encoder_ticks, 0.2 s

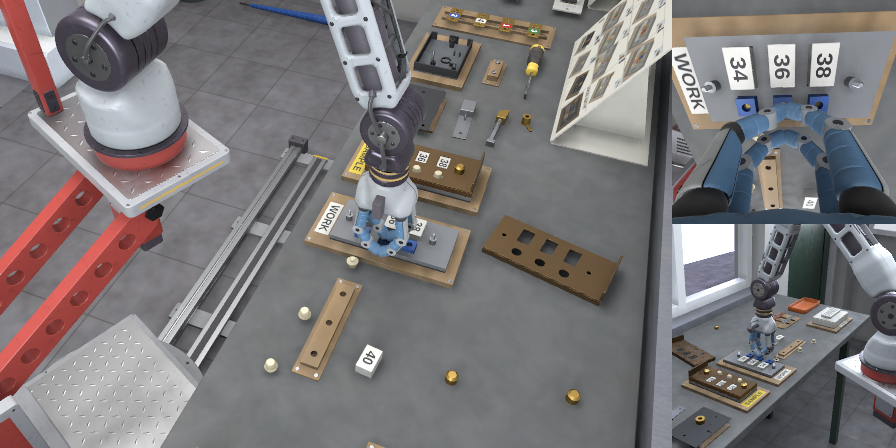R joints 66 37 123 1 20 -2, 443 -416 44, 1 0 -100, 41 -91 1, 0, tips 18 -2 144, 18 7 144, -18 4 146, -18 -4 145. Torso joints 459. Base. Camera -115 -864 830, 49 49 -72, 71 -70 1
2802,2467,3446,2063,2276,2030,0,18,-2,144,18,7,144,-18,4,146,-18,-4,145,459,0,0,2048

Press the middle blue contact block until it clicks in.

2798,2450,3459,2043,2280,2053,0,19,31,120,18,-40,106,-18,-42,102,-18,41,103,459,0,0,2048
